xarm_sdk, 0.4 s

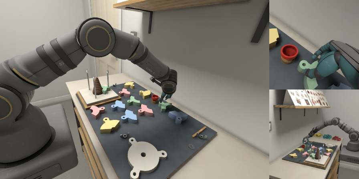R 652 -4 63, -3 32 -95, 100 9 0, 21, tips 13 16 104, 13 62 106, 5 36 62. Base. Camera 169 -379 409, 53 72 -45, 82 -57 5
arm.set_servo_cartesian([651.9, -4.3, 63.2, -179.7, -18.6, 95.4])
arm.set_gripper_position(219)
arm.move_thumb(12.7, 16.0, 104.2)
arm.move_index(12.7, 62.3, 105.6)
arm.move_middle(5.2, 36.5, 62.0)
base.move(0.0, 0.0, 0.0)

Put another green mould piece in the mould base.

arm.set_servo_cartesian([650.5, -3.1, 37.6, -179.8, -18.6, 95.4])
arm.set_gripper_position(218)
arm.move_thumb(12.9, 15.8, 104.2)
arm.move_index(12.7, 62.1, 105.6)
arm.move_middle(5.1, 36.4, 62.1)
base.move(0.1, -0.1, 0.0)
